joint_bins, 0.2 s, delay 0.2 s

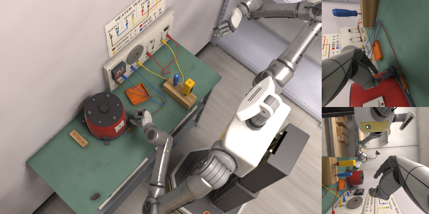R joints 45 119 -77 114 11 67 6, 438 -397 372, 61 55 -57, -45 84 32, 19, tips 15 26 134, 17 76 135, 7 47 80, -10 43 71. L joints 14 38 -52 126 -9 -57 -19, 559 133 83, 77 27 -58, -29 96 6, 3, tips 16 -36 134, 17 -65 135, 7 -47 80, -11 -43 71. Torso joints 773. Base. Camera 135 641 1755, 19 -36 -92, -81 -58 6

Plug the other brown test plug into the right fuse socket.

128 128 128 128 128 128 128 47 128 128 128 128 128 128 128 128 128 128 128 128 121 128 134 123 124 138 133 0 128 127 128 128 130 128 128 128 128 128 128 128 128 128 128 128
